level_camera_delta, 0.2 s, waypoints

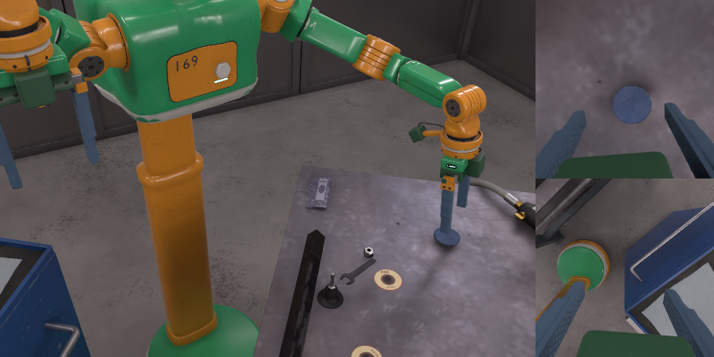R -255 373 513, 0 100 0, -84 0 -55, 80. L 355 667 760, 11 99 -9, -57 -1 -82, 80. Camera 1579, 0 61 79, 100 0 0

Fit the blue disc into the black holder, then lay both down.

R500500500500500500500 L500499497500501499500
